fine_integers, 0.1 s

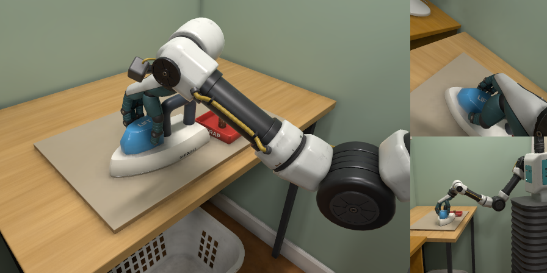R 604 -274 81, 4 10 -99, 94 -33 1, 50, tips 15 15 124, 21 79 126, 4 80 125, -12 80 122, -27 76 109. Base. Camera 313 171 431, 28 -78 -56, -93 -36 4
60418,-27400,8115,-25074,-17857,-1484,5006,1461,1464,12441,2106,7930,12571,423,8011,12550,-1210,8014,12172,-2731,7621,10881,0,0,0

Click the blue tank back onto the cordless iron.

60384,-27355,7722,-25070,-17852,-1460,3480,1492,4589,11732,2085,6321,12256,474,6946,12333,-1153,7589,12136,-2724,7695,10884,-5,-4,-1
